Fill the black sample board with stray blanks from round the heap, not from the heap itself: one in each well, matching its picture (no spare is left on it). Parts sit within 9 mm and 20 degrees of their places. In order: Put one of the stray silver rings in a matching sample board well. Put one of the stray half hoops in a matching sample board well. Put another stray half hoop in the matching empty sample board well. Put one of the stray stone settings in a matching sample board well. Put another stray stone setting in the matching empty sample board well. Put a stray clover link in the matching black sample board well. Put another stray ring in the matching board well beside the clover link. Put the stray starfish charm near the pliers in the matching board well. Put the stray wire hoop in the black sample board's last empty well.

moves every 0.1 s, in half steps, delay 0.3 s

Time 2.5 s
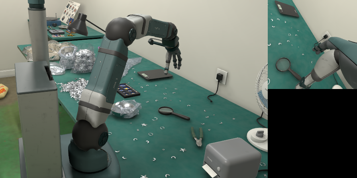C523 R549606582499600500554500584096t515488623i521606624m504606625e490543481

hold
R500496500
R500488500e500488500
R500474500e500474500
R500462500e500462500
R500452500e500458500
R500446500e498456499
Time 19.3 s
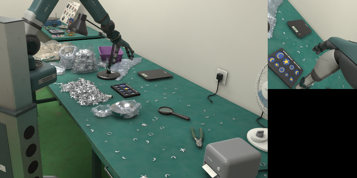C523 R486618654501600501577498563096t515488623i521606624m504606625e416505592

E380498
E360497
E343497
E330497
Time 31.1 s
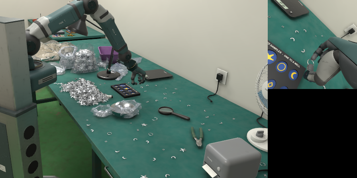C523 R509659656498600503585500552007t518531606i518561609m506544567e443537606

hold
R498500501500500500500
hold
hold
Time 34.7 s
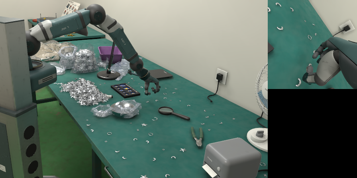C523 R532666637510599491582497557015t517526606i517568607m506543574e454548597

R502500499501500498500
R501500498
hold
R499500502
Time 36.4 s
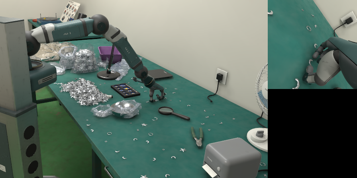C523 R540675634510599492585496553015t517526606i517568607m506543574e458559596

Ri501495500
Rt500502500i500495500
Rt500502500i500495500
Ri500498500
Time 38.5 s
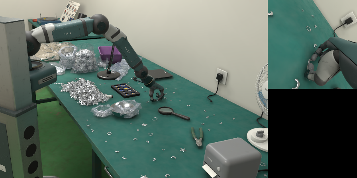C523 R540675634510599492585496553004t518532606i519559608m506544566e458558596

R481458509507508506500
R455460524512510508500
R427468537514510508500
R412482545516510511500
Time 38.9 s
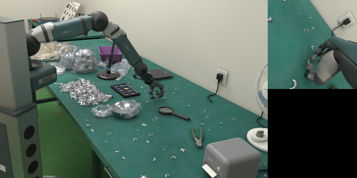C523 R539670634508599493586497551004t518532606i519559608m506544566e457555596

R407494547515510513500
R407506547515510513500
R413514547513508512500
R428518537511510512500
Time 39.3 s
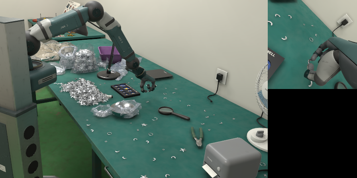C523 R526664641503600501589497545004t518532606i519559608m506544566e451544599

R450516529512510510500
R472510517
R489504507503502503500
hold
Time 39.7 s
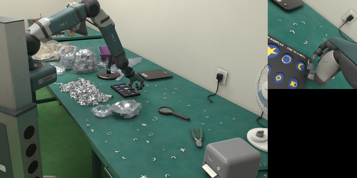C523 R508667650495599511592501539004t518532606i519559608m506544566e446540605

R500500500
R500502500500500500500
R501508498
R501514496
R501516496
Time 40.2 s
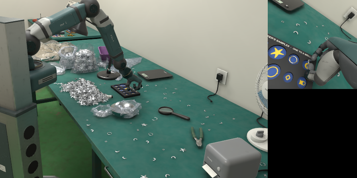C523 R504668652492599515593502535004t518532606i519559608m506544566e445540606

R501516498
hold
Rt500501499i500497498m500501500
Ri500499500m500501500
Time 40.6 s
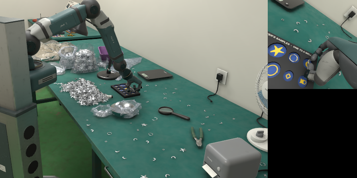C523 R504670652492599515594502535004t518532606i519559608m506544566e446542606

R501500498t500499500i500501500m500499500
Rt500496500i500503500m500499500
Rt500497501i500505500m500499502
Rt500499500m500500505
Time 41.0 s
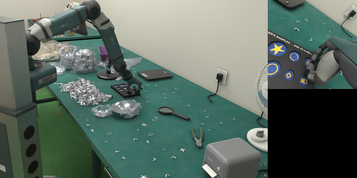C523 R504671652493599515594502535004t518532606i518559608m506544565e447543607

Rm500500506
Rm500500505
Ri499500500m500500504
hold
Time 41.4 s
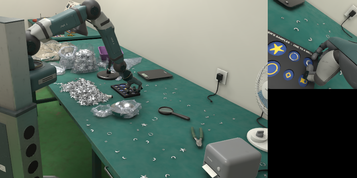C523 R504671651493599515594502535009t518530607i518564608m506543568e447543606

hold
R500494500
R502486501500500500500
R516478496498500499500
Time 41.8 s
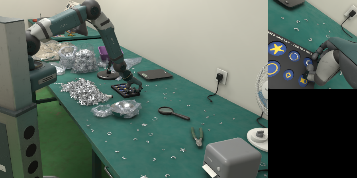C523 R504671651493599515594502535008t518530606i518564608m507543574e447543606

R534474491497500497500
R558474486495500496500
R578476484495500494500t499496500i499504499
R592484479493500494500
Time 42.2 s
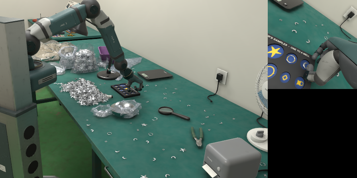C523 R507668651493599514594502535008t518530606i517564608m507543574e446541606

R597492477493500494500i500503500
R599500475493500494500i500501500
R597506477493498494500
R592514477492498493500
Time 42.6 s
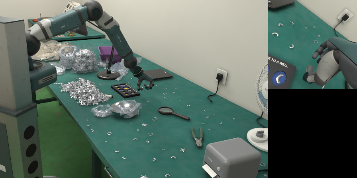C523 R524664647497599510593500535014t517527606i517568607m507543574e450543602

R586520478493498494500
R570522483493496494500
R550518486493496494500
R525510493497496495500
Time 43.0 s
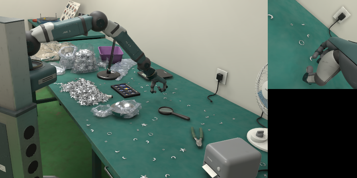C523 R544666643500600505593498537014t517526606i517568608m507543574e456555599

hold
hold
R501500498
R502502501
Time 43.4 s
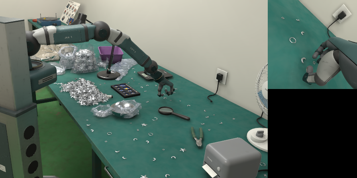C523 R552669640503600501592497539014t517526606i517568608m507543574e459567597

R501506511
R500510521500498500500
R500520521500496500500
R502526515
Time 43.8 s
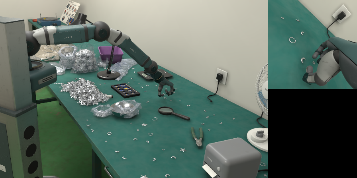C523 R553669640503600501592496539014t517526606i517568608m507543574e459567597

R500528508
R499520504
R500510500
hold
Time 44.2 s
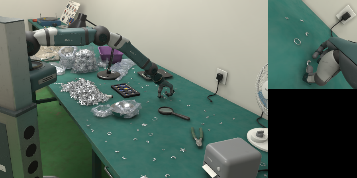C523 R553673644503600501591497541014t517526606i517568608m507543574e459572598

Rt500499501
Rt500504501i500495500
hold
Ri501495500
Rt501503500i501495500
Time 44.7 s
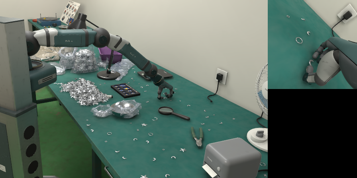C523 R553675644503600502591496541014t517526606i517568608m507543574e459575598

Ri501495500
Rt500502500i500495500
Rt500503500i500495500
Rt500499500i500499500
